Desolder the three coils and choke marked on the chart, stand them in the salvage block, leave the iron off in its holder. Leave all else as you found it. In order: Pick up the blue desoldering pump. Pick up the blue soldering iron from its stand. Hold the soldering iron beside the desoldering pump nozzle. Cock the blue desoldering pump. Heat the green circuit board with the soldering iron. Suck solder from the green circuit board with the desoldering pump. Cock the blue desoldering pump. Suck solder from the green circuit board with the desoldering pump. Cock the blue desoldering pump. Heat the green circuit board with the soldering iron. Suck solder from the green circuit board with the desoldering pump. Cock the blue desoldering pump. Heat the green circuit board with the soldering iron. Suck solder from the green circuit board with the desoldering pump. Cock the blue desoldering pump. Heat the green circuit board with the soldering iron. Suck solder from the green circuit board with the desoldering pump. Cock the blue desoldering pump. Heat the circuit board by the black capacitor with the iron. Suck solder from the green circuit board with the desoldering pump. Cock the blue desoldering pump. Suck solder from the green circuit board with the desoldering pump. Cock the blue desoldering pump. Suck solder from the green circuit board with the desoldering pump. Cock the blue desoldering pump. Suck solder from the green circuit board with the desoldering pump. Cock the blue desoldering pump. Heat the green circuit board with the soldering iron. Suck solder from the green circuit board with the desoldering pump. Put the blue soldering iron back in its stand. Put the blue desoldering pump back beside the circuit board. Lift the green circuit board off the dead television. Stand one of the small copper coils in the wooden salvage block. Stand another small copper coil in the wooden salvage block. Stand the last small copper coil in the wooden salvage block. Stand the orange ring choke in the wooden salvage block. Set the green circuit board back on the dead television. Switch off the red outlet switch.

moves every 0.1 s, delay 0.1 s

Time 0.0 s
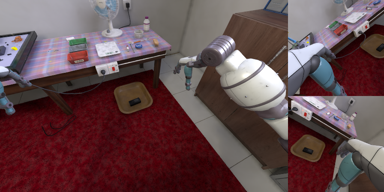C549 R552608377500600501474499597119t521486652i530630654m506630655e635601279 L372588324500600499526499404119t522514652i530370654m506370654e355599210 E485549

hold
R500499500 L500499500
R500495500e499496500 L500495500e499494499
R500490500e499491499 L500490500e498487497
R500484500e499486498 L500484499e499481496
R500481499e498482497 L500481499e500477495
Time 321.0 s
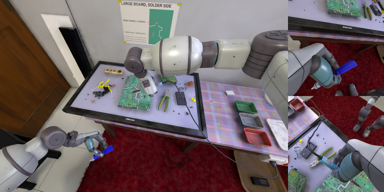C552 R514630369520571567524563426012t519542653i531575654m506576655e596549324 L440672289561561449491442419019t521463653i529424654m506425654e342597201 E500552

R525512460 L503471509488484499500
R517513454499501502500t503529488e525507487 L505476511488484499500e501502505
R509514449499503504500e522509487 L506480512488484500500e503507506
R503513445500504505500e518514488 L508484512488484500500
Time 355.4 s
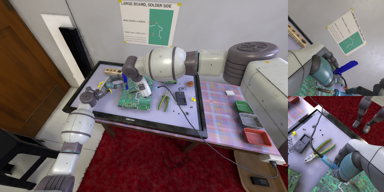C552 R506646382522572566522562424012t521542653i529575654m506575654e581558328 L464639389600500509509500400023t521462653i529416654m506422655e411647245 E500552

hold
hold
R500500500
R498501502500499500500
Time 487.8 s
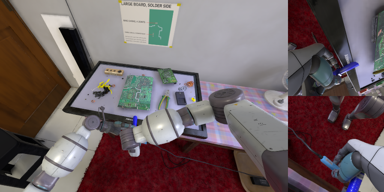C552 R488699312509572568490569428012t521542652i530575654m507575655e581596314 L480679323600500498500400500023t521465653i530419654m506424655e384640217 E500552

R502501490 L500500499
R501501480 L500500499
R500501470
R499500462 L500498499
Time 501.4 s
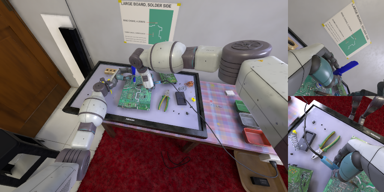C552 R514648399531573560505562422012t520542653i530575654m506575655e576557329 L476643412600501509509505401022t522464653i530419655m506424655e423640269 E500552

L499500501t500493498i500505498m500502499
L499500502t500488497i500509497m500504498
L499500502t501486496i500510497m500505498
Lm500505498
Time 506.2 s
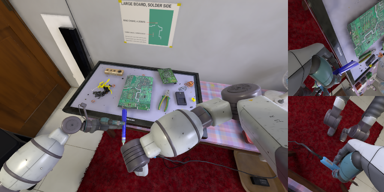C552 R496676283512576564490565425012t519542653i530574654m506576655e584595313 L468659318600501499500403476019t521463653i530422654m506424655e363624208 E500552

R479545488e480529488 L515524482487501500500
R486546495e486524488 L516523485492501500500
R490543500 L517522489496501500500
R495528510 L518521492498500500500
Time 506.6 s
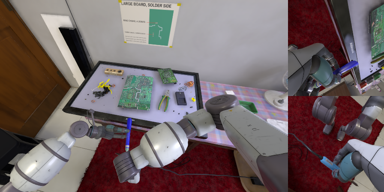C552 R488694280511575565489566425012t519542653i530574654m506576655e577605308 L474669311600500498500400492019t522462653i529422654m506424655e367627208 E500552

R499511519500499501500 L517519495
R501501528 L511517497
R502500528 L506515499
R501500520 L501509500
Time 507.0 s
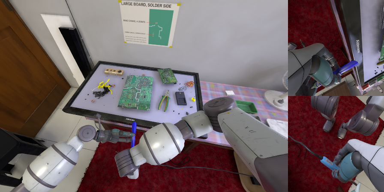C552 R487699287510576565489566425012t519542653i530574654m506576655e579603310 L480676309600499498499400493019t522462653i529422654m506424655e371631208 E500552

L500504500
Li500508497
hold
hold
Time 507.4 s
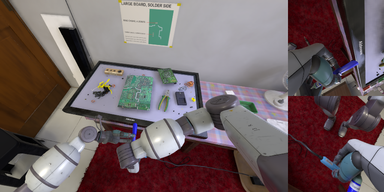C552 R488699291510576565489565425012t519542653i530574654m506576655e579602310 L480678309600500498499400493019t522463653i529422654m506425654e371631208 E500552

hold
hold
R500500508t506530488 L499501502499499501500
R500500516 L499502504
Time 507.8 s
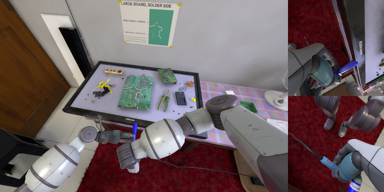C552 R488699291510576565489565425012t519542653i530574654m506576655e579602310 L480678309600500498500400493019t522463653i529422654m506425654e371631208 E500552

R501500520 L499501506498499501500
R501500517 L500500506498499501500
R500500514 L500499506
R500499513 L501500507
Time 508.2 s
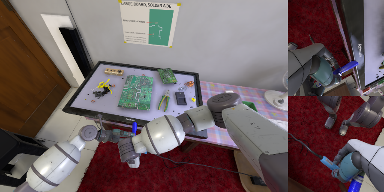C552 R488699298510576565489565425012t520542653i530574654m507576655e580600311 L479679311600501499501400496019t522463653i529422654m506425654e372631210 E500552

R500499514e500493505 L501499511
R500500517 L501499513
R500501520 L501499515
R501501521 L501498516
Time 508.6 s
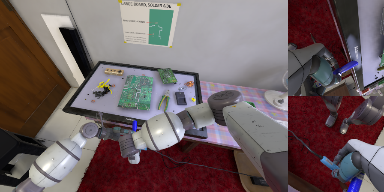C552 R488699303509575566489566426012t520542653i530574654m507576655e580597313 L480678316600501499501400496019t522463653i529422654m506425654e373632214 E500552

R501500521 L501498516
R501501521 L501498515
R501501519 L501499512
R502501517 L501499509
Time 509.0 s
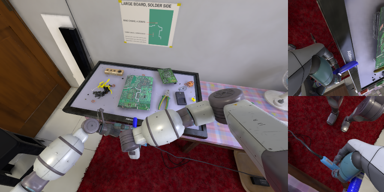C552 R488699309509574567490567427012t520542653i530574654m507576655e581596314 L480678321600502499502400496019t521462653i529421654m506424655e375634218 E500552

R502501514
R501501512 L501499503
hold
hold
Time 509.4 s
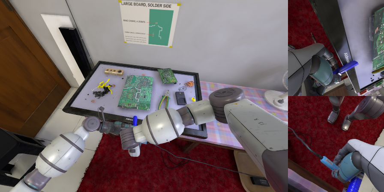C552 R488698311509573568490568428012t520542653i530574654m507576655e581596314 L480678323600502499502400495019t521462653i529421654m506424654e375634219 E500552

hold
hold
hold
L501500501498500499500t500491498i500506499m500507498
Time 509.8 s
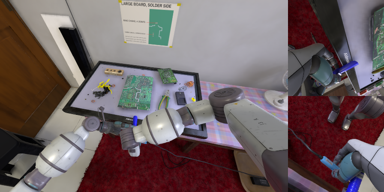C552 R488698312509573568490569428012t520542653i530574654m507576655e581596314 L480678323600502499502400495019t521462653i529421654m506424654e375634219 E500552

Lt500497499i500502499m500502499
L501501501497501499500t500501500i500499500m500499500
L501501500497502499500
L501501500498501499500
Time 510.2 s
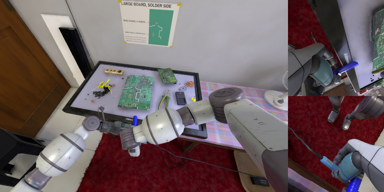C552 R488699312509573568490569428012t520542653i530574654m507576655e581596314 L480678323600501498501400498023t521463653i530418654m506422655e375634221 E500552

R502501509 Lt501501500i500501500m500499500
Lt501503500i500499500m500498500
Lm500497500
Li500499499
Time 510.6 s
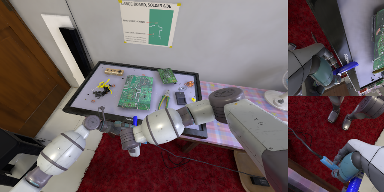C552 R488698312509573568490569428012t520542653i530574654m507576655e581596314 L480678323600500498500400499026t522465653i530416655m506420655e376634221 E500552

Lt500496500i501500500m500505500
L500502500i500499500
Lt500496500i500498500m500506499
L500502501t500499500i499500500m500502499
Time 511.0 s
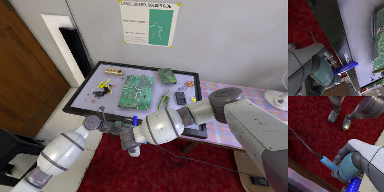C552 R488699312509572568490569428012t520542653i530574654m507576655e580596314 L480679323600500498500400499024t522464653i530416654m506422655e376634221 E500552

Lt500496499i500503500
Li500503500
Li500502500m500502499
R501501507
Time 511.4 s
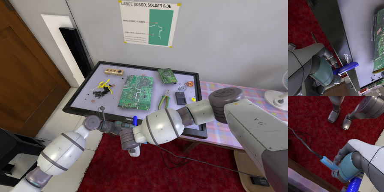C552 R488699312509572568490569428012t520542653i530574654m507576655e580596314 L480679323600500498500400499023t521464653i530417654m506422655e376634221 E500552

R501501499 L500501499
R501501490
R501501480 L500501499
R500500470e499506496 L500500499
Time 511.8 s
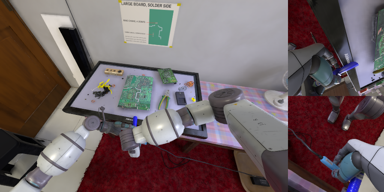C552 R488699309509574567489567427012t520542653i530574654m507576655e581597313 L480679322600500498500400499023t521464653i530418654m506423655e376634220 E500552

R499499462e497509495 L500498499
R500497459e497511494 L499495499
R506489462e504507495 L497484500
R514477470 L495472501
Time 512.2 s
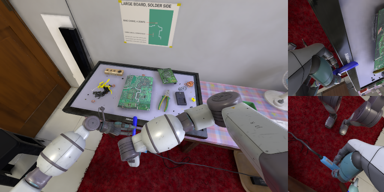C552 R488698294510575565489566425012t520542653i530574654m507576655e580600311 L480678322600500498500400499023t521463653i530417654m506422655e374633220 E500552

R522465485499500498500 L494466503501500500500
R527458499499501497500 L493467505503500500500
R529454510499501496500 L491470511509500500500
R530454513499500495500 L490473515516500500500
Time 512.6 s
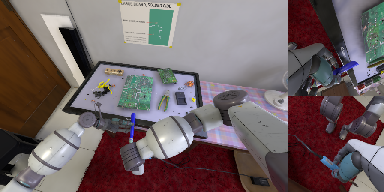C552 R497684289511576564490565425012t520542653i530574654m507576655e590592313 L477665324600501499501400496023t521463653i530417654m506422655e370630221 E500552

R529453514499500495500 L490474517519499500500
R529453514499501495500e523461508 L489474518520499500500
R528453515499501495500 L489475518520499500500
R527455518500500495500 L489475519520499500500
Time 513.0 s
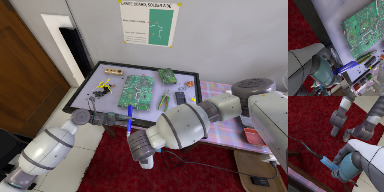C552 R509665293516576563494564424012t520542653i530574654m507576655e600577315 L473654331600502499502405470023t521463653i530417654m506422655e368628219 E500552

R524461523500500495500 L490475519519498500500
R519468530500501495500 L490476519519498500500
R512477541499501496500 L492479521520498500500
R507484549499501497500 L493482525520498500500
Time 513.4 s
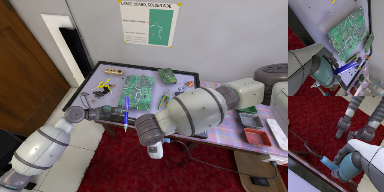C552 R517652301519576562497564423012t520542653i530574654m507576655e606567316 L469646338600503501503414449023t521463653i530417654m506422655e367628218 E500552

R504489555500500497500e502478504 L496485533519498500500
R503492557500500497500e497479506 L499487542518498500500
R502493557500500497500 L502490548518499500500
R502492557 L504494551518499500500
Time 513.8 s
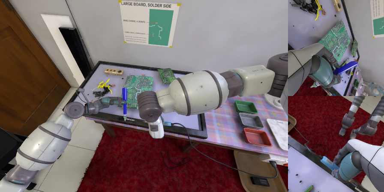C552 R520646325523576561499563422012t520542653i530574654m507576655e608556317 L467639353600503504504434425023t521463653i530417654m506422655e375633225 E500552

R502492556500500498500 L505496551518498500500
R502492557500500497500 L506495551518497500500
R502493556e488489508 L505495551518497501500
R502493556501500498500e485489509 L505495552518498501500
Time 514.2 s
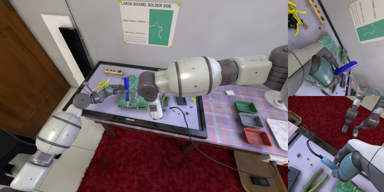C552 R521643348526576560501562421012t520542653i530575654m507575655e604553320 L469637374600502505505455411023t521463653i530417654m506422655e387638239 E500552

R502492557501500498500e484490509 L505496552518498500500
R502492556500500497500e483492509 L505496552518498500500
R502492556e479495510 L505496552518498500500
R501493556501499498500e478496510 L505495551518498501500
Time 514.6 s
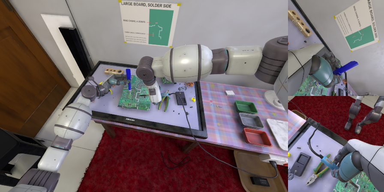C552 R522640370529575559503561421012t521542653i530575654m507575655e597549324 L471635395600501507507479403023t521463653i530417654m506422655e403641255 E500552

R498496552501499498500e475498510 L505499545516498501500
R493501545501499498500t503529488 L504504537513498500500
R486507534 L502512522507498500500
R481513524501500499500 L501517509
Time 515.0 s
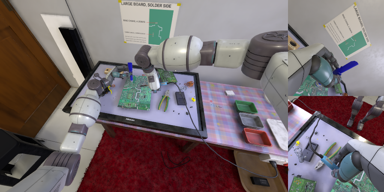C552 R520639391531575559504561421012t521542653i530575654m507575655e586550327 L472635412600500508508499400023t521463653i530417654m506422655e417639268 E500552

R477517517 L500513501
R476517514
R484511509
L500500500
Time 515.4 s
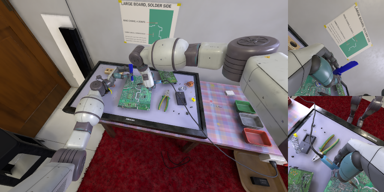C552 R512646398531574559504561421012t521542653i530575654m507575655e575555330 L473640413600500509509500400023t521463653i530417654m506422655e419640268 E500552

R500500500
hold
hold
R495503504500499500500 L500500500501500500500
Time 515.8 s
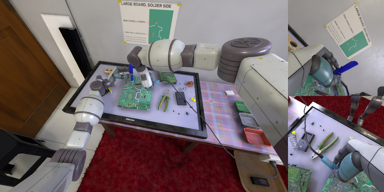C552 R511646398531574560505562421012t521542653i530575654m507575655e575555330 L473640413600500509509500400023t521463653i530417654m506422655e418640268 E500552

R492506508 L501501500
R492506507 L502501499501500501500
R496505503 L502501499501500501500
R498503500 L502501499t502496499i500502499m500501500
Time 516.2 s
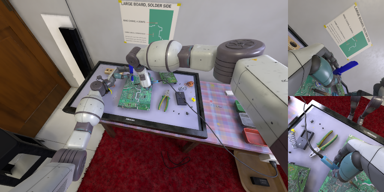C552 R509648401531574560505561421012t521542653i530575654m507575655e571557330 L473640412600501509509501400023t521463653i530417654m506422655e419640268 E500552

R499503499 L502501499501500500500
L501501499501500500500
R500501499 L501501500
Re500496501 L501501500501500500500
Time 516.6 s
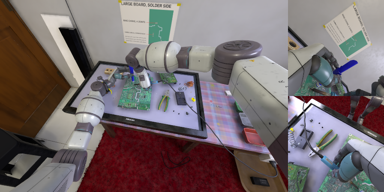C552 R509649401531574560505562421012t521542653i530575654m506575655e571558330 L474640412600501509509502400023t523463653i530417654m506422655e420640268 E500552

hold
Lt500497500
hold
hold
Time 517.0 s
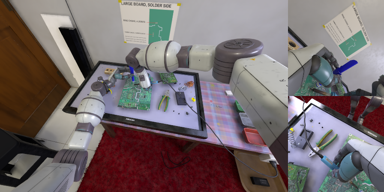C552 R509649400531574560505562421012t521542653i530575654m506575655e571557330 L474641412600501509509503400023t523463653i530417654m506422655e420640268 E500552

hold
hold
hold
hold
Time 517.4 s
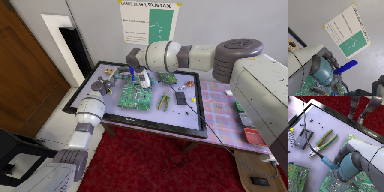C552 R509649400531574560505562421012t521542653i530575654m506575655e571557330 L474641412600501509509503400023t522463653i530417654m506422655e420640268 E500552

hold
L499500500
Lt499497499
Rt502529489
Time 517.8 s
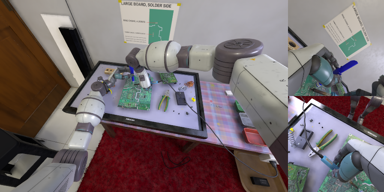C552 R509649400531574560505562421012t521542653i530575654m506575655e571557330 L474641412600501509509503400023t522463653i530417654m506422655e420640268 E500552

hold
hold
hold
hold
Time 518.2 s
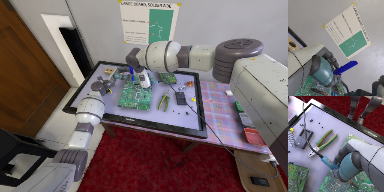C552 R509649400531574560505562421012t521542653i530575654m506575655e571557330 L474641412600501509509503400023t522463653i530417654m506422655e420640268 E500552

hold
hold
L500500501
hold
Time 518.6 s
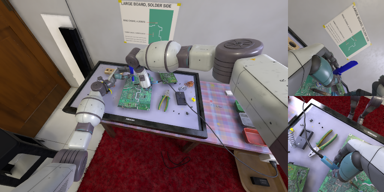C552 R509649400531574560505562421012t521542653i530575654m506575655e571557330 L474641412600501509509503400023t522463653i530417654m506422655e420640268 E500552

L499500500
hold
L499500500
hold
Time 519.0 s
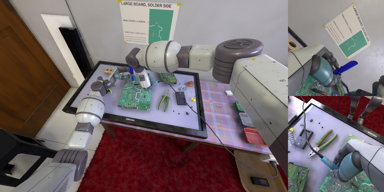C552 R509649400531574560505562421012t521542653i530575654m506575655e571557330 L474641412600501509509503400023t522463653i530417654m506422655e420640268 E500552

hold
hold
L500500500
hold
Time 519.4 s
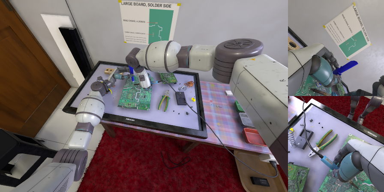C552 R509649400531574560505562421012t521542653i530575654m506575655e571557330 L473641412600501509509503400023t522463653i530417654m506422655e420640268 E500552

hold
hold
hold
L499500500
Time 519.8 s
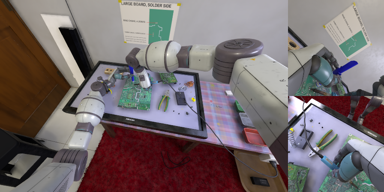C552 R509649400531574560505562421012t521542653i530575654m506575655e571557330 L473641412600501509509503400023t522463653i530417654m506422655e420640268 E500552

hold
hold
hold
Rt501529489
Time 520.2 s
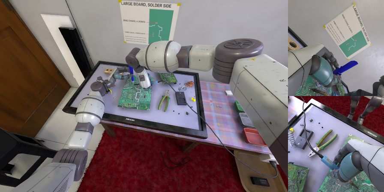C552 R509649400531574560505562421012t521542653i530575654m506575655e571557330 L473641412600501509509503400023t522463653i530417654m506422655e420640268 E500552

hold
hold
L500500501
hold
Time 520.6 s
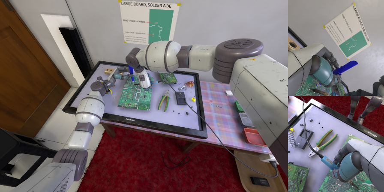C552 R509649400531574560505562421012t520542653i530575654m506575655e571557330 L473641412600501509509503400023t522463653i530417654m506422655e420640268 E500552

hold
hold
L499500500
hold
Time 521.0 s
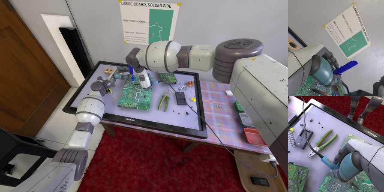C552 R509649400531574560505562421012t520542653i530575654m506575655e571557330 L473641413600501509509503400023t522463653i530417654m506422655e420640269 E500552

hold
L500500500
hold
hold
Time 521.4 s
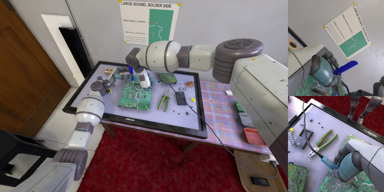C552 R509649400531574560505562421012t520542653i530575654m506575655e571557330 L473641413600501509509503400023t522463653i530417654m506422655e420640269 E500552

hold
hold
R500500499
L499500500
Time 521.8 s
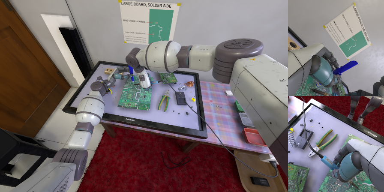C552 R509649400531574560505562421012t520542653i530575654m506575655e571557330 L473641413600501509509503400023t522463653i530417654m506422655e420640269 E500552

hold
hold
L500500500
hold
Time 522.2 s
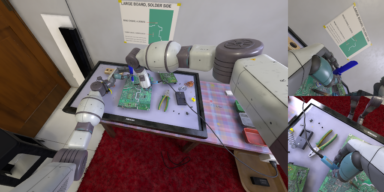C552 R509649400531574560505562421012t520542653i530575654m506575655e571557330 L473641413600501509509503400023t522463653i530417654m506422655e420640269 E500552

hold
hold
hold
L500500501i500501500m500502499
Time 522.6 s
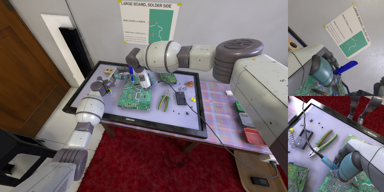C552 R509649400531574560505562421012t520542653i530575654m506575655e571557330 L473641413600501509509503400023t522463653i530417654m506422655e420640269 E500552

hold
L499500500
hold
hold
